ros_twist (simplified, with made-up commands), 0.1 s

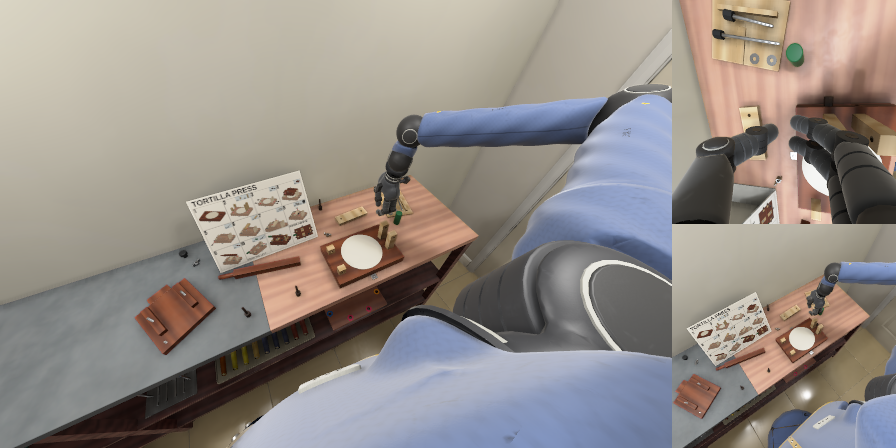R 621 -549 1032, 20 -3 -98, -96 20 -20, 14, tips 0 -19 177, 15 17 178, -15 18 178. Base. Head -30 49. Camera 122 -49 1702, 57 -32 -76, -50 -87 0

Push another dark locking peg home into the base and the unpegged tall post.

twist: {linear: {x: 0.179, y: 0.132, z: -0.002}, angular: {x: 0.29, y: -0.50, z: -0.49}}
gripper: {position: 0.015}
thumb: {thumb_x: 0.000, thumb_y: 0.000, thumb_z: 0.000}
index: {index_x: 0.000, index_y: 0.000, index_z: 0.000}
middle: {middle_x: 0.000, middle_y: 0.000, middle_z: 0.000}
cmd_vel: {linear: {x: 0.000, y: 0.000}, angular: {z: 0.00}}
head: {pan: 0.00, tilt: 0.00}
